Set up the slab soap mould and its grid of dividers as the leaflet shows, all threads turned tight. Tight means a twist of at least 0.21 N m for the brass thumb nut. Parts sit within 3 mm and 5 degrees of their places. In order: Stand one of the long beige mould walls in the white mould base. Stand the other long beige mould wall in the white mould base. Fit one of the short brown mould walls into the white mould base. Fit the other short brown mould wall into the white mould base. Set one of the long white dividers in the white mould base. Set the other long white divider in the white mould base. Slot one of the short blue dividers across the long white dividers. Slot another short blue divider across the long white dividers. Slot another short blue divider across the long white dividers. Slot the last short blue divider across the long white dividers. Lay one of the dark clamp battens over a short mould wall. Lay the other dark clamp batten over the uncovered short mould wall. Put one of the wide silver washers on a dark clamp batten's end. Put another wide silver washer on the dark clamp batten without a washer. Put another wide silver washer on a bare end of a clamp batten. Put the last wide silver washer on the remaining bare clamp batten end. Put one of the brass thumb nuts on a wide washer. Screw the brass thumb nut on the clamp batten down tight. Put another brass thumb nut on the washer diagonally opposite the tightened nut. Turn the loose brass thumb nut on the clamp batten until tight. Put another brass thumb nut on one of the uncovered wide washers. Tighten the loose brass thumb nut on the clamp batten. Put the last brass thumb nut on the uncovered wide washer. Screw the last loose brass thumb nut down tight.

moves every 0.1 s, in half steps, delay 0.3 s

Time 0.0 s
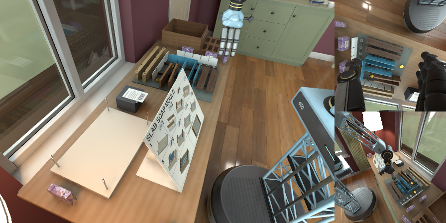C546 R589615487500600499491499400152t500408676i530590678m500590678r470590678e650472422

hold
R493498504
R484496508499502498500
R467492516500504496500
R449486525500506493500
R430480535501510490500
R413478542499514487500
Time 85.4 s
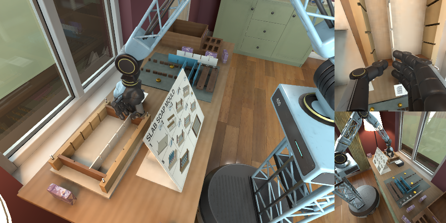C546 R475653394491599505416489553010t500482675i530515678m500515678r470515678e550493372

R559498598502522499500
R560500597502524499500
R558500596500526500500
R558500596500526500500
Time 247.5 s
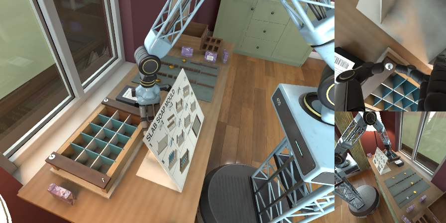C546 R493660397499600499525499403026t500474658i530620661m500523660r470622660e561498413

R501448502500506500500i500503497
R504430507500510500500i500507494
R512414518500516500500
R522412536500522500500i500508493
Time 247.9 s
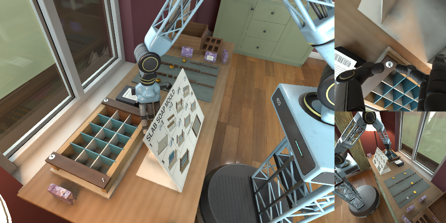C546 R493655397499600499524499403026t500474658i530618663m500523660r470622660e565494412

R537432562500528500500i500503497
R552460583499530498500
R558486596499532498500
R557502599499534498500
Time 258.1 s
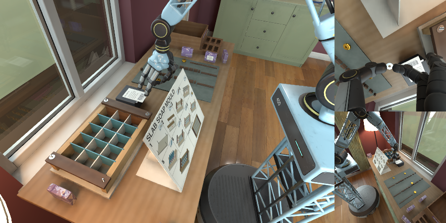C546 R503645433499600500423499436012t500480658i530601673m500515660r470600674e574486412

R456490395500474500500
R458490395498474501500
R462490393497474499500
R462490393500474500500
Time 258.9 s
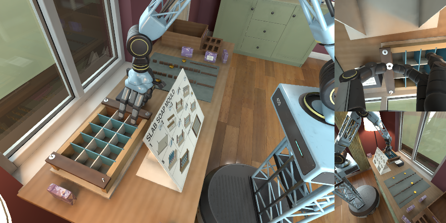C546 R485641389500600500453500412012t500480658i530601673m500515660r470600674e563486393

R461488391498476501500
R462490393500478500500
R460490394500480500500
R461490391498480501500
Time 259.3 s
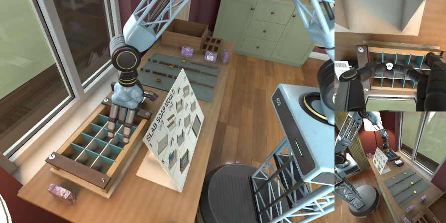C546 R477639367500600500469500405012t500480658i530601673m500515660r470600674e557489386

R462490393498480501500
R463494395500480500500
R463500395500482500500
R467522404500484500500
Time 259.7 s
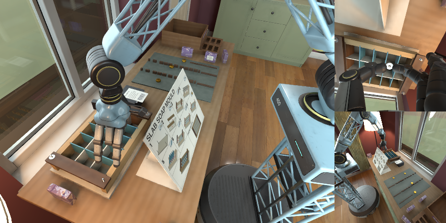C546 R469637344500600499484499401012t500480658i530601673m500515660r470600674e551493376

R471548421499486503500
R481560450499488503500
R490552475500490500500
R498534494
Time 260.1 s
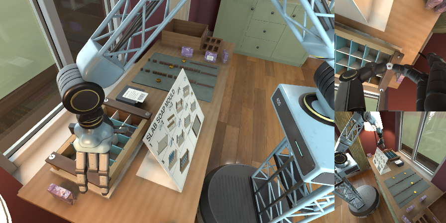C546 R462639323501600500497500400012t500480658i530601673m500515660r470600674e542502366

R500518500
R500508500
hold
R501500502
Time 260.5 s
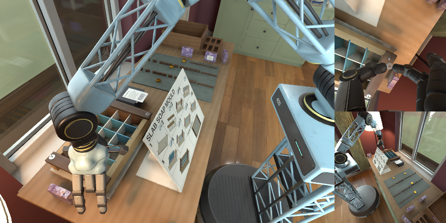C546 R460649318501600500502500400012t500480658i530601673m500515660r470600674e538507363

hold
hold
hold
R500502500
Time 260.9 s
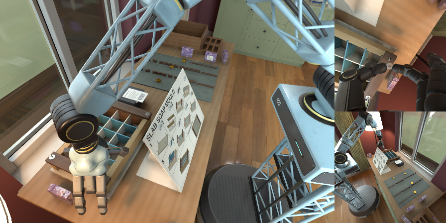C546 R460650318500600500502500400012t500480658i530601673m500515660r470600674e538507363

R500506500
R501510502
R501512502
R502510503
R501510502499498503500
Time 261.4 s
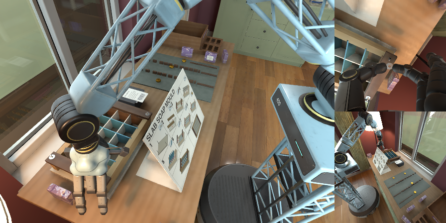C546 R460651318500600500502500400012t500480658i530601673m500515660r470600674e538508363

R501510502
R501512502500500500500
R500512500
R500512500
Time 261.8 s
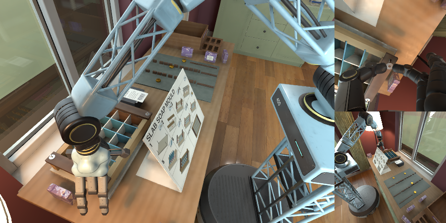C546 R460653319500600500503500400012t500480658i530601673m500515660r470600674e537509363

R502512499
R501512502
R500512500
R500510500
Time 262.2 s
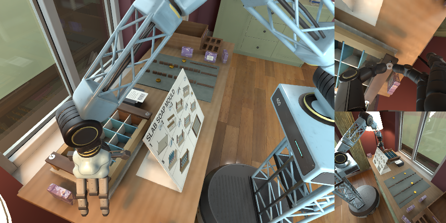C546 R461655319500600500503500400012t500480658i530601673m500515660r470600674e536510363

R500510500
R500512500t500503499i500499500m500495498
R500512500
R500510500
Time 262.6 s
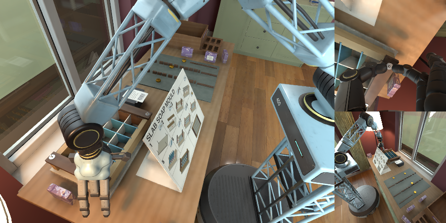C546 R461658319500600500503500400010t500481657i530601673m500514659r470600674e535512363

R501506502
R501504502
hold
R500500500
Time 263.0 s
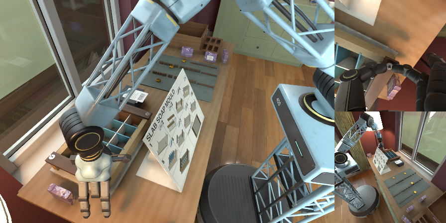C546 R461660319500600500503500400010t500481658i530600674m500514660r470600674e534513362

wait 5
Rt500502499m500497498
Rt500501500m500499500
Rt500499500m500501500
hold
Rt500498500m500502500
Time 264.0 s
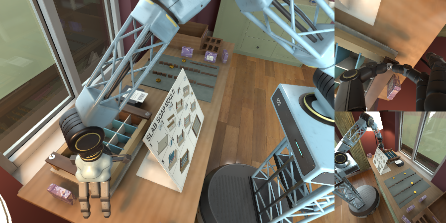C546 R461660319500600500503500400010t500481658i530600674m500514660r470600674e535513362

Rt500498500
Rt500496500m500504500
Rt500492500i500508496m500508500r500508495
Rt500491500i500516490r500515490
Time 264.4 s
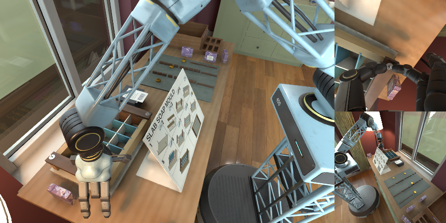C546 R461660319500600500503500400012t500480657i530600674m500515660r470600674e534513362

Rt500492501i500519488r500518488
Rt500496501i500514490r500515489
Ri500509493r500510493
Rt500500501i500505495r500506495
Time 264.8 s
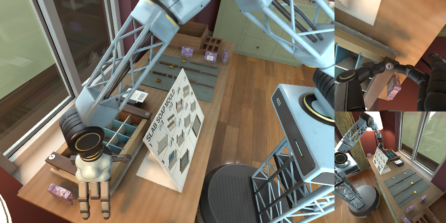C546 R461660319500600500503500400026t500473657i530610668m500522660r470610668e534513362

Ri500504497
Rt500501501r500500499
Ri500501499
R500500500t500502500r500503497
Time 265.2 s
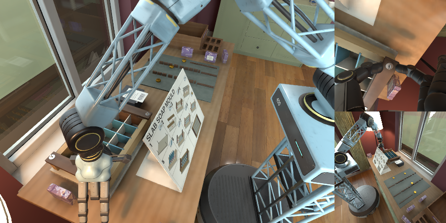C546 R461660319500600500503500400029t500471658i530622659m500523660r470623658e535513362

R500498500i500501499r500503497
R500496500t500502500i500503497r500506495
R501486502
R501474502t500502500i500504496r500507493
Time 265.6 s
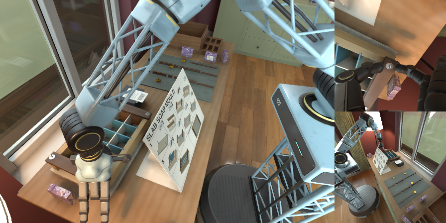C546 R461660319500600500503500400028t500472658i530621660m500523660r470618662e535513362

R500454500r500503497
R500440500r500502498
R500444500
R501458502r500504496
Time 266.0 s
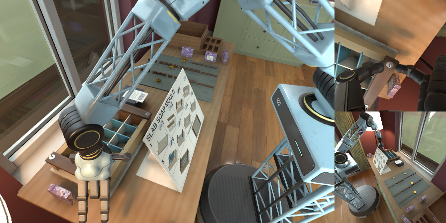C546 R461656319500600500503500400026t500474658i530621660m500523660r470623659e537509363

R500480500
hold
Rr500503497
Rr500503497
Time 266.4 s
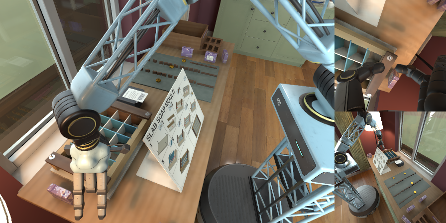C546 R461646319499600500503500400025t500474658i530621660m500523660r470622659e540505364

Rm500501501r500505496
R500498500t500493508m500508508
Rt500475517m500529518r500503497
Rt500451519m500552518
Rt500445511m500556509
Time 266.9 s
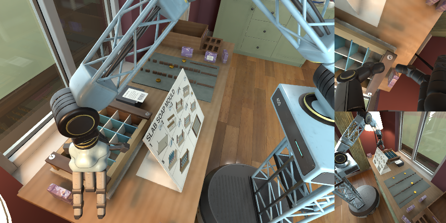C546 R461646319500600500503500400026t500474658i530621660m500523660r470623658e540505364

hold
Rt500476497m500518497
Rt500489497
hold
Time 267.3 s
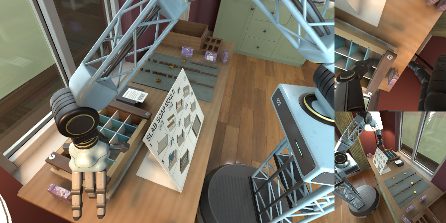C546 R461646319500600500503500400133t500424680i530621660m500580680r470625657e540505364

R501500502t500499499i500503497m500499500
R503500512500502500500t500504499m500495500
R508498526500504500500t500507499m500491500
R512498547500508500500t500509500m500490500
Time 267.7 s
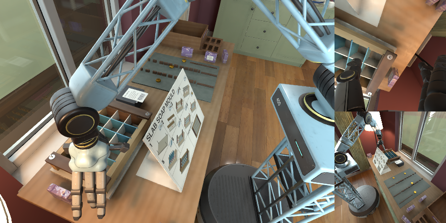C546 R461646319500600500503500400152t500409677i530621660m500590678r470625657e540505364

R516498566500512500500t500510500m500490500
R520496588500518500500t500509500m500490500
R523494602500522500500t500508500m500490500
R526494610500526500500t500506500m500489500
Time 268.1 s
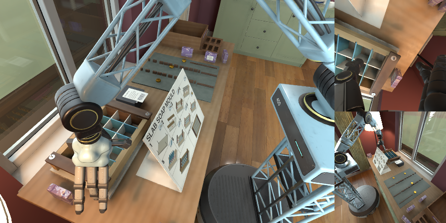C546 R462645326500600500499500400139t500417676i530620661m500579678r470625657e542502368

R527496612500528500500t500506500m500489500
R528496614499530498500t500507499m500489499
R526496613499530498500t500508499m500489499
R526496613500532500500t500508499m500489500
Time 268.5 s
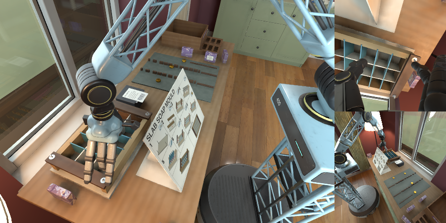C546 R467644347499600500482500402116t500426677i530620661m500566678r470625657e548496378

R527500612502534499500t500508500m500489501
R527502612502536499500t500509500m500489500
R528506614500536500500t500509500m500488500
R527510612500536500500t500510500m500488500
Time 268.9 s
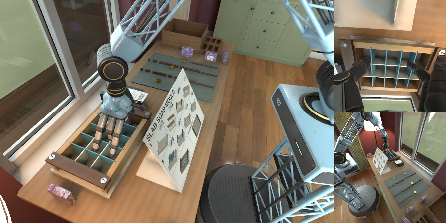C546 R472644368499600499463499407097t500434676i530620661m500554678r470625657e553493385

R526512613500536500500t500509500m500488500
R526514610500536500500t500509500m500489500
R527514612502536499500t500510500m500495500
R527512612502538499500t500511500m500496500
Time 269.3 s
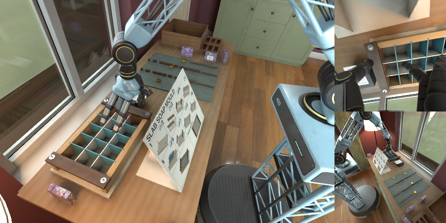C546 R478645394499600500437499422071t500445676i530620661m500539678r470625657e558492396

R527514612500538500500t500512500
R527514612500536500500t500512500
R527514612500536500500t500502499m500496499r500499501
R526512610500536500500t500510498i500502498m500483495r500495504
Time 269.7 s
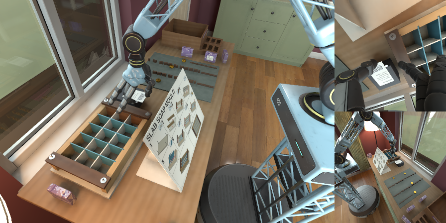C546 R483648417500600500419500442052t500456676i530620661m500531678r470625657e561494405

R527514612500534500500t500502500i500504496m500501500r500500501
R527514612500534500500t500504500m500505501r500501499e512524550
R527514612502532499500t500502501i500503497e512526550
R526514610502532499500
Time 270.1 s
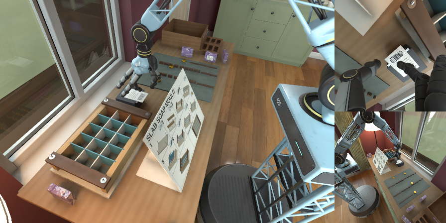C546 R489651441500600499406500465033t500465675i530620662m500521676r470622659e563498415

R526514610501530502500
R527516612501528502500i500506494
R526520610501526502500i500507494
R524536600500524500500
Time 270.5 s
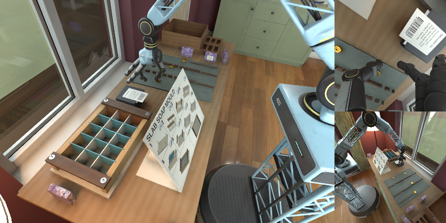C546 R494654464500600499401500488038t500468676i530618663m500529678r470624657e565504425

R521550585500522500500i500504497
R513554554502516499500i500503497
R507546524503510501500
R501530504
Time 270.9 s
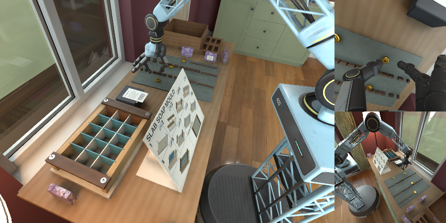C546 R499660486500600499400500507038t500468676i530623659m500529678r470624657e566514436

R500516500
R500506500
hold
hold
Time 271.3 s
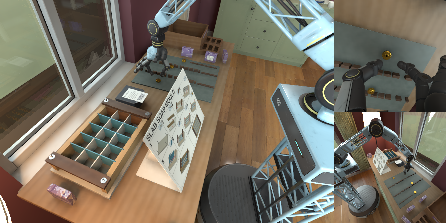C546 R500668491500600500401500514038t500468676i530625657m500529678r470624657e564519438

R504494495500502500500
R506488491500504500500
R512484485500508500500
R515486483500510500500
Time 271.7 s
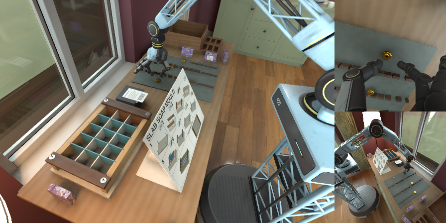C546 R500669491500600500401500514038t500468676i530625657m500529678r470624657e564519438

R510500486500508500500
R503512493500504500500
R501516497
R500510500
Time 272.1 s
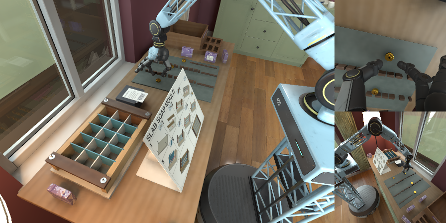C546 R503666489500600500402500519038t500468676i530625657m500529678r470624657e565515435

R500502500
hold
hold
hold
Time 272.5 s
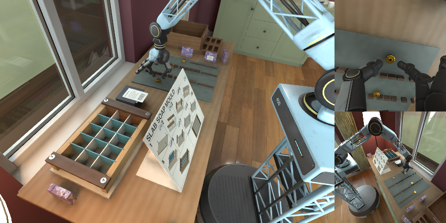C546 R503669488500600500402500520038t500468676i530625657m500529678r470624657e564516436

R500500500
R500504500
R500510500500502500500
R502512499
R502512499
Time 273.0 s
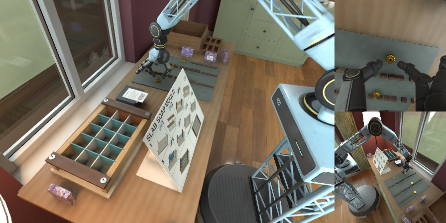C546 R503669488500600500402500520038t500468676i530625657m500529678r470624657e564516436

R502512499
R500512500
R500512500
R500512500
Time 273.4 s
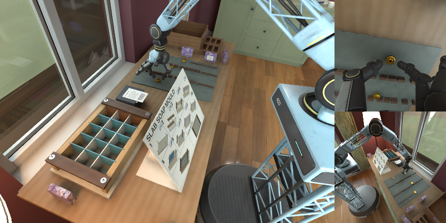C546 R503671488500600500402500521038t500468676i530625657m500529678r470624657e564517436

R500512500
R500510500
R500510500
R500512500
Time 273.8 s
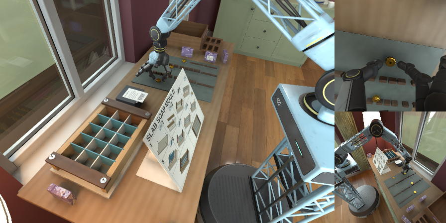C546 R503674488500600500402500521038t500468676i530625657m500529678r470624657e563520437

R500512500
R500508500
R500500500
hold
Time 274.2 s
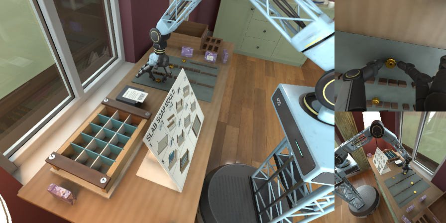C546 R503676488500600500402500521038t500468676i530625657m500529678r470624657e562521438

hold
hold
hold
hold
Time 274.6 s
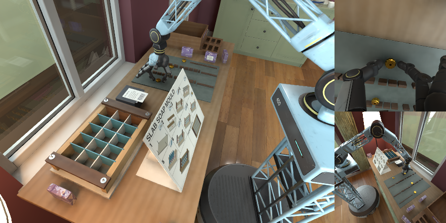C546 R503676488500600500402500521038t500468676i530625657m500529678r470624657e562521437

Rt500503500m500498500
Rt500505500m500496500
R502498499
Rt500505500m500496500
R500500500t500505500m500496500
Rt500505500m500496500
